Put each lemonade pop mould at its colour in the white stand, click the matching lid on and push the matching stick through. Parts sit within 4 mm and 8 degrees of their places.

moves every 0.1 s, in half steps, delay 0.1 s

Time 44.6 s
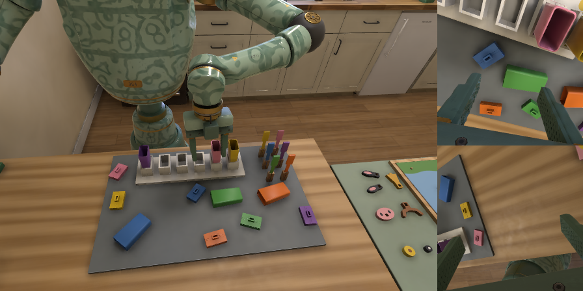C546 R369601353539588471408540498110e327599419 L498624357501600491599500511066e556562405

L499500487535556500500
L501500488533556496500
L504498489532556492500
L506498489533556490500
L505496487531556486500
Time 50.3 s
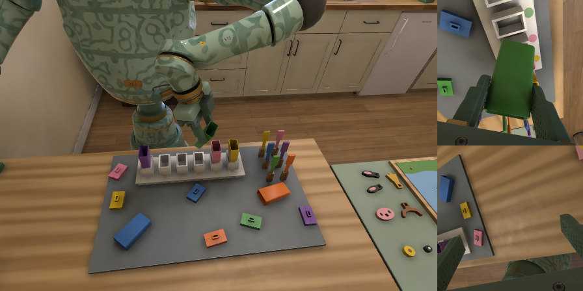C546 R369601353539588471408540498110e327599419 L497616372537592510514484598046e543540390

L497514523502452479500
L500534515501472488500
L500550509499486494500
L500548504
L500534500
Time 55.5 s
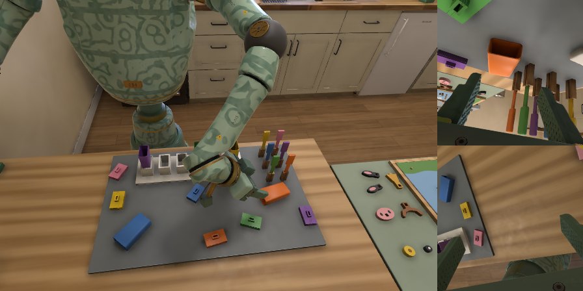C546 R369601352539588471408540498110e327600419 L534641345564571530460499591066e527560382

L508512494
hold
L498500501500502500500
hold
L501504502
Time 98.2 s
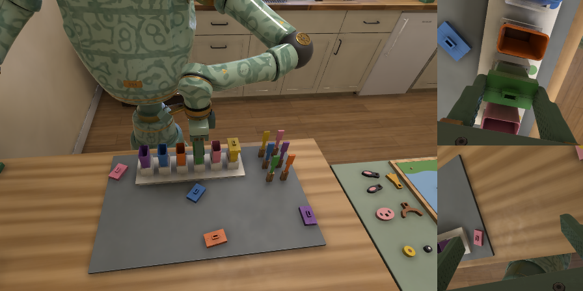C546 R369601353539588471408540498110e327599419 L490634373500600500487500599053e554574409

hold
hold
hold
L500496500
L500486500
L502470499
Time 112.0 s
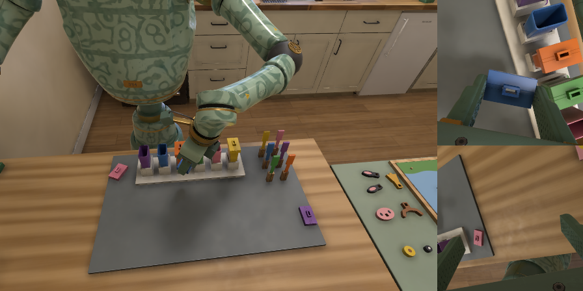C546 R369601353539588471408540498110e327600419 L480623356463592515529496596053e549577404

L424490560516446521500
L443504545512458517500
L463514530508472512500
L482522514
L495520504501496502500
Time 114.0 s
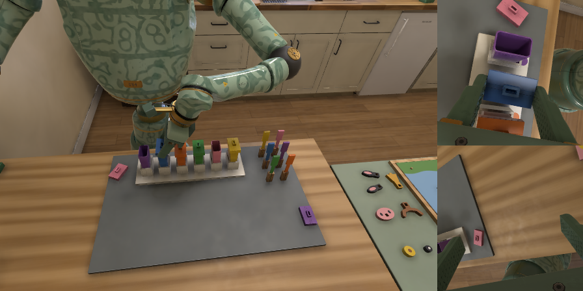C546 R369601353539588471408540498110e327600419 L464631370458591502491493599053e548584408

L501506497492500482500
L503506497498500495500
hold
L503500501
hold
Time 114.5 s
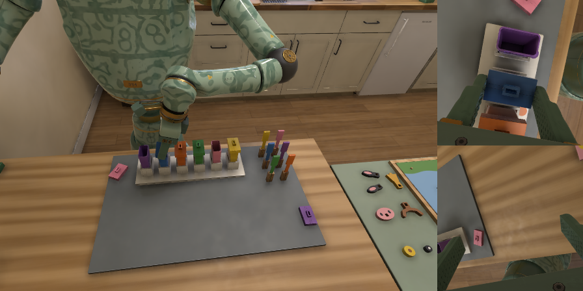C546 R369601353539588471408540498110e327600419 L465632370468595497490500600053e546584406

hold
hold
L500506500500500500490
L500516500
L501518502
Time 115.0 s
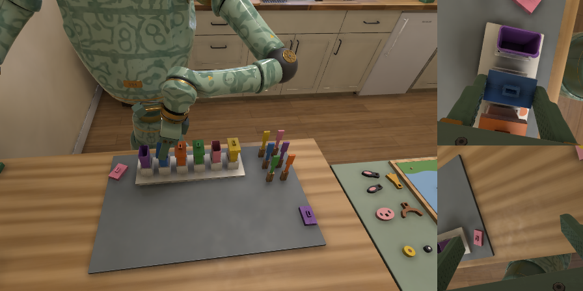C546 R369601353539588471408540498110e327599419 L465633370468595497490500600053e546584406

L501522502
L501524502
L501520502
L501510502
L501498502e496506502
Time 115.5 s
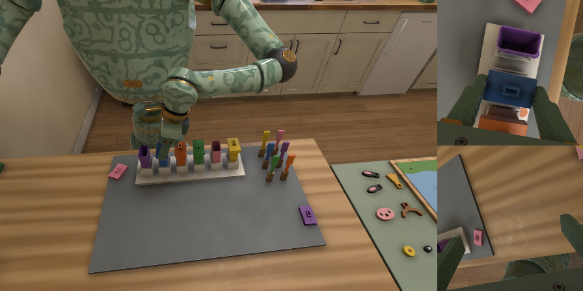C546 R369601353539588471408540498110e327600419 L465633370468595497490500600053e546584407

L501496502e496504500
hold
hold
hold
L500500500500500500513
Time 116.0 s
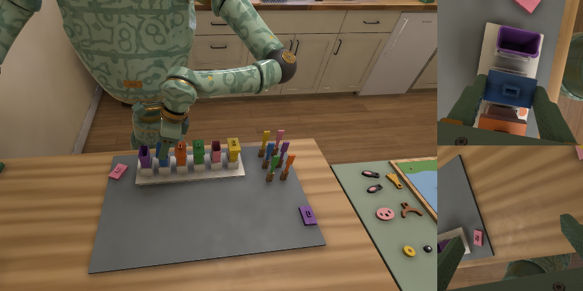C546 R369601353539588471408540498110e327599419 L465632370468595497490500600053e546585407

hold
hold
hold
L500496500
L500486500
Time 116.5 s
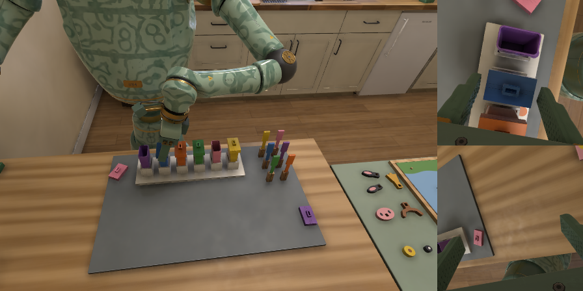C546 R369601353539588471408540498110e327599419 L465632370468595497490500600066e546585407

L498474501
L489472500501504497500
L473478499501510493500
L447488495501518487500
L426498491500524480503
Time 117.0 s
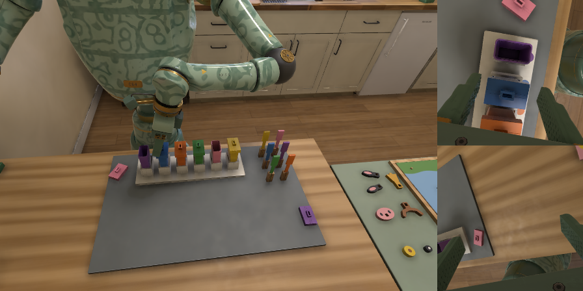C546 R369601353539588471408540498110e327599419 L457627369475597500500500600067e539582398

L410516490498530477500
L403534489498534475500
L407552489497532477500
L416564489495528480504
L440554494495520485500
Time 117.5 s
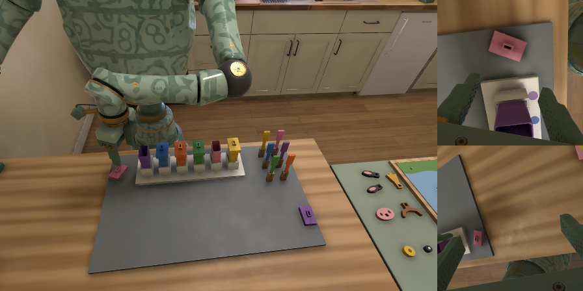C546 R369601353539588471408540499110e327599419 L434638366496600502526499596073e507584385

L463534497496512491500
L485516500497506497500
hold
hold
L500500500
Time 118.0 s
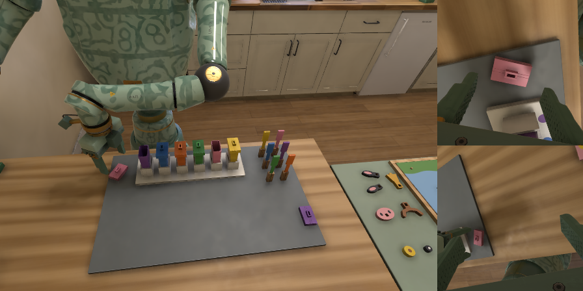C546 R369601353539588471408540498110e327599419 L429642366500600500532500595073e499586385

L500502500
L501512502e500514509
L501524502
L501542502
L501554502500502500500
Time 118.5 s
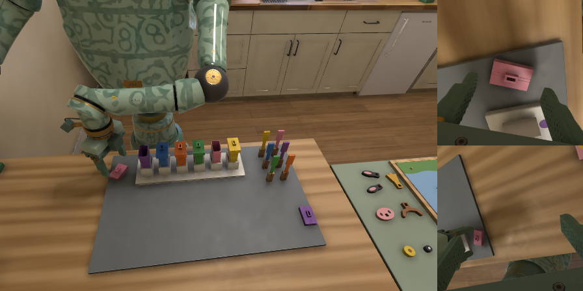C546 R369601353539588471408540498110e327599419 L429650366500600500532500595073e499589387

L501546502
L501530502
L501514502
hold
hold
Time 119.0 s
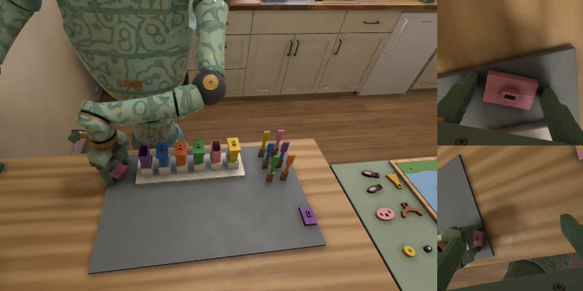C546 R369601353539588471408540498110e327599419 L429655366500600500533500594073e498593390

L502498499498500501473
hold
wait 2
L500498500
L500486500
L500468500500500500504
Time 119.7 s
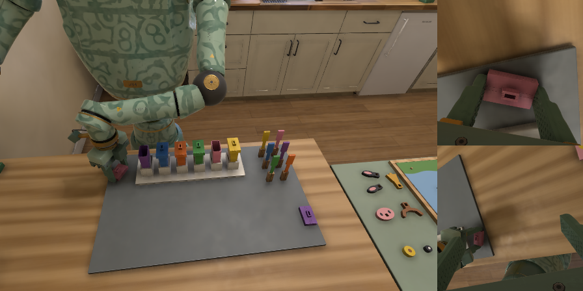C546 R369601353539588471408540498110e327600419 L429655366500600500533500594053e498592389

L500442500
L501418502
L513398501503498501500
L532394503505494502500
L562408507507490506500
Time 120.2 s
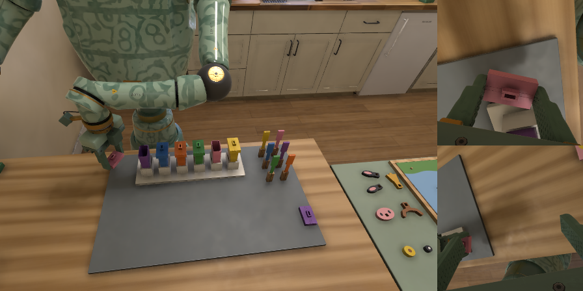C546 R369601353539588471408540498110e327600419 L431634366498600500532501595053e505580382

L590432510510486507500
L610460512510482507500e613480526
L618482513510480509500e618496548
L622496513510480509500e618498563
L624500513510480509500
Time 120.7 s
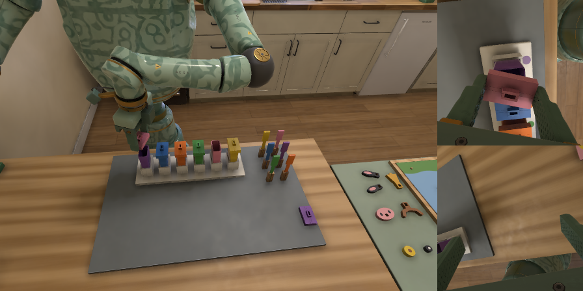C546 R369601353539588471408540498110e327600419 L458621368490599506517495598053e535575391

L624500513509480509500
L621500512509480511500
L619500512508480512500
L612500511506482508500
L589506508505486506500
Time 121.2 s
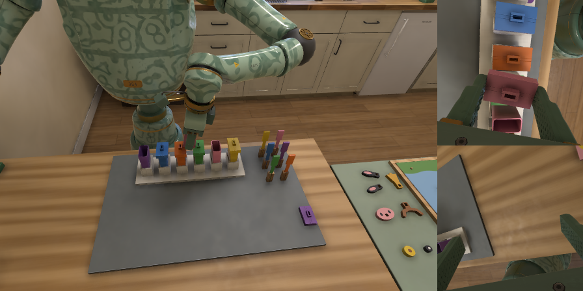C546 R369601353539588471408540498110e327600419 L491622371478597511499489599053e560569415

L562512505504490505500
L532518503501494502500
L512522501
L503514501
hold
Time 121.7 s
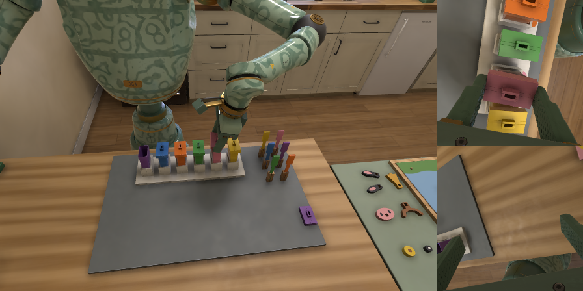C546 R369601353539588471408540498110e327599419 L503626372475596511493486599053e564568421

hold
L500500504501498502500
L500500509
L500500511499496503500
L500500509
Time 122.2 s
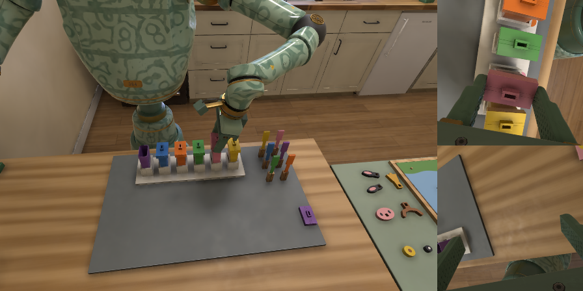C546 R369601353539588471408540498110e327599419 L503626373473596511491486599053e565567423

hold
hold
hold
L505510502
L510518502
L507518501
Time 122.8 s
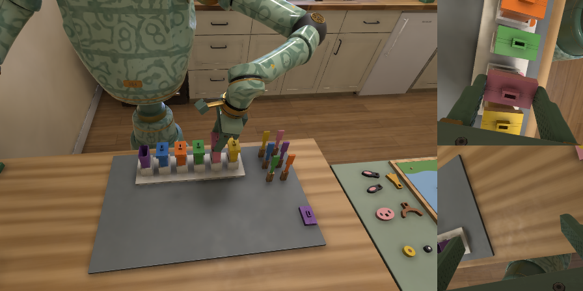C546 R369601353539588471408540498110e327599419 L504628374473596511491486599053e565568424

L503514501
L496508502
L493502503499498498500
L494500505
L494500507498500496500
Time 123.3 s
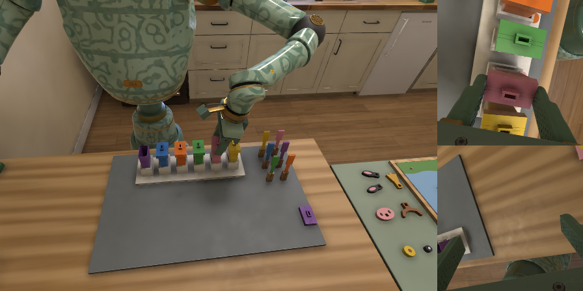C546 R369601353539588471408540498110e327599419 L503631374473596510490487599053e565569424

L496504506495500485500
L497506503490498474500
L498506501488498468500
L498506501488500468500
L502506499492500482500
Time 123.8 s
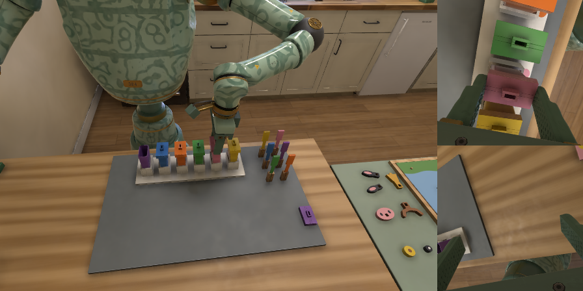C546 R369601353539588471408540498110e327599419 L503632375493600502487497599053e562571419

L505504496
hold
hold
hold
L499508503500500500490
